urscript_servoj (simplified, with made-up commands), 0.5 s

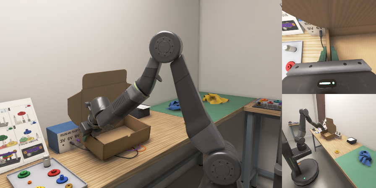R joints -20 31 99 -54 22 75, 647 95 79, 63 -10 -77, -16 -99 0, 13. Torso joints 358. Base. Camera -119 701 476, 58 -79 -20, -81 -58 -4
servoj([-0.3405, 0.5488, 1.7227, -0.9442, 0.3886, 1.3054])
rq_move(225)
set_torso([0.358])
set_base([0.000, 0.000, 0.0000])

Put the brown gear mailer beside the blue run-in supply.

servoj([-0.3502, 0.5271, 1.7289, -0.9156, 0.4042, 1.2816])
rq_move(161)
set_base([0.000, 0.000, -0.0001])
